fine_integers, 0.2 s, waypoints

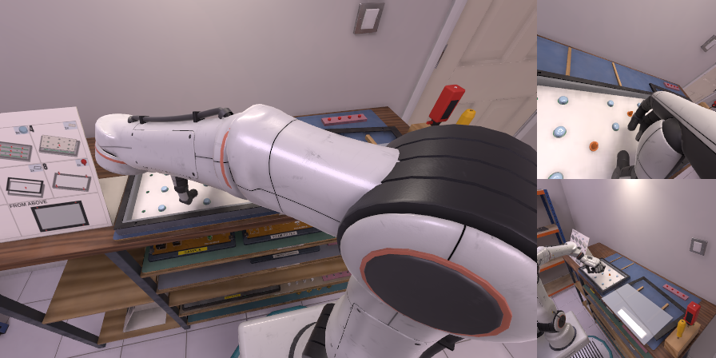R 484 231 49, 1 -1 -100, 78 -63 1, 26, tips 23 34 154, 23 102 157, 8 62 105, -14 57 94, -30 55 85. Base. Head -11 46. Camera 20 141 538, 68 -14 -72, -20 -98 0
48357,23075,4934,28269,13433,150,2637,2348,3423,15441,2303,10211,15681,837,6169,10534,-1366,5706,9390,-2999,5520,8451,0,0,0,-2000,8006

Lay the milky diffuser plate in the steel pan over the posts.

49285,13655,5474,27458,14919,228,2646,2331,3324,15445,2316,10010,15646,833,6192,10492,-1374,5648,9366,-3074,5643,8339,-7,6,3,-1913,7930
